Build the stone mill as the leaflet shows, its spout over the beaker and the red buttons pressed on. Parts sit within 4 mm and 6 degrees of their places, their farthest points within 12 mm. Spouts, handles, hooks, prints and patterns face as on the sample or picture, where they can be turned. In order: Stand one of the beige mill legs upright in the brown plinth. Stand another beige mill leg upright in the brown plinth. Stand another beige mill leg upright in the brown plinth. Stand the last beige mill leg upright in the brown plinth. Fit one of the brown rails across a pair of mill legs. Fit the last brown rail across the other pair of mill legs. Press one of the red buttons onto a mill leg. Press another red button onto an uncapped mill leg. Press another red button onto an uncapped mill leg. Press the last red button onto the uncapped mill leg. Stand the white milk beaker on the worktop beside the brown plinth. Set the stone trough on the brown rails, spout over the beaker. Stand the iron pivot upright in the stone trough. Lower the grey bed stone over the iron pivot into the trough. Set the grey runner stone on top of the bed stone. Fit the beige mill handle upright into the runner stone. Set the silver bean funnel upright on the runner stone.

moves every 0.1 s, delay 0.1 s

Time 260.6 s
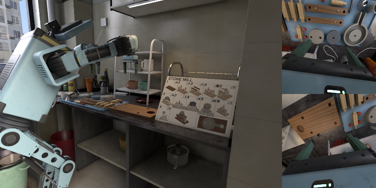C511 R481528562499600500428500570110e476484486 L399532624501600500428500570110e326494638

hold
R498500500500502500500 L496499503501501500500
R496500501501504499500 L489497508502503499500
R491500503503508498500 L479495516503506498500
R486501504504513498500 L468494523505509498500
R484501504504516498500 L461494528506511498500
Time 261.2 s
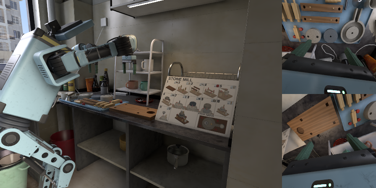C511 R477528563502600503438498578110e476484485 L390530631503600505435498576110e316495639

R483501504505517498460 L457495532507511498500e450503502
R482502505506517498460 L456497532507511499500e451504499
R482503504506518498460 L456498532508512499500e452506496
R482503504505518499460 L456498532508512499500e452508493
R482502505506517500460 L456498533508512499500e452506489
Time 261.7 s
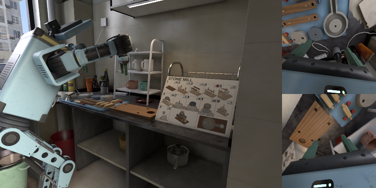C511 R468530565508599511467492594063e476482483 L366528648509598518453488587110e288498638

R482504505507517500471 L456499532508512500500
R483504504507518499500 L456498532508511500500
R483503505506517500500e498495502 L456497532508511500500
R482505505507517501500e497494504 L455499532508511501500
R483505504507517500500 L458499531508511501500
